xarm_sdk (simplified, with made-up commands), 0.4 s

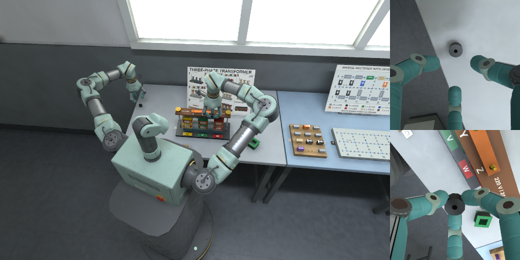R 448 -75 236, -1 0 -100, 76 -65 0, 19, tips 0 -17 146, 15 9 146, -15 8 146. L 499 487 89, 0 0 -100, 56 -83 0, 43, tips 0 29 147, 25 -15 147, -26 -15 146. Base. Camera -287 -358 1175, 52 28 -81, 43 -90 -3
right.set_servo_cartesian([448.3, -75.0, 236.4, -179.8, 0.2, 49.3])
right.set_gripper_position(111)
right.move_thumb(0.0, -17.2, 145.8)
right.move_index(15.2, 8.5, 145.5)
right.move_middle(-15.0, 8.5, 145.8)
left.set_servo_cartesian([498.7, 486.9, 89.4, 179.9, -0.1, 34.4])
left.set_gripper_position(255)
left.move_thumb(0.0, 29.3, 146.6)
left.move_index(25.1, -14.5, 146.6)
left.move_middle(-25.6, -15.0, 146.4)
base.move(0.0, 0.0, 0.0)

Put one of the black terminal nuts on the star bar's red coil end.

right.set_servo_cartesian([502.3, -53.5, 224.8, -180.0, -0.2, 80.8])
right.set_gripper_position(23)
right.move_thumb(0.0, -7.6, 141.2)
right.move_index(2.2, 2.5, 139.5)
right.move_middle(-1.7, 0.9, 138.4)
left.set_servo_cartesian([498.4, 486.8, 89.4, 179.9, -0.1, 34.4])
left.set_gripper_position(254)
left.move_thumb(0.0, 28.9, 146.4)
left.move_index(24.8, -14.3, 146.5)
left.move_middle(-25.4, -15.1, 146.6)
